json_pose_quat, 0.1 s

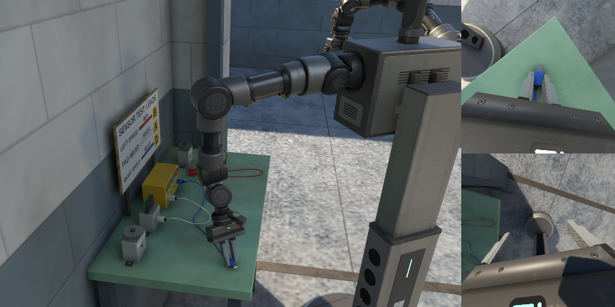R 548 -111 436, 0 0 -100, 0 -100 0, 110. L -42 608 15, -42 -7 -91, -17 99 0, 17. Camera -951 980 869, 83 -33 -44, -36 -93 3
{"right": {"position": [0.548, -0.111, 0.436], "rotation": [0.000, 1.000, 0.000, 0.000], "gripper": 0.110}, "left": {"position": [-0.042, 0.608, 0.015], "rotation": [0.215, 0.083, -0.973, 0.016], "gripper": 0.017}}

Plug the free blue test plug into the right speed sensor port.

{"left": {"position": [-0.039, 0.606, 0.021], "rotation": [0.216, 0.078, -0.973, 0.015], "gripper": 0.000}}
